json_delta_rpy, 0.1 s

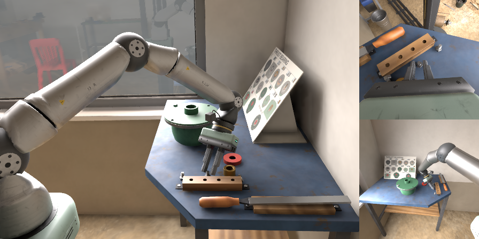R 322 -428 27, -55 32 -77, 51 86 0, 20. Camera -461 -428 553, 91 9 -41, 8 -100 -5

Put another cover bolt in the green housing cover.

{"arm": {"grip": 0.06}}
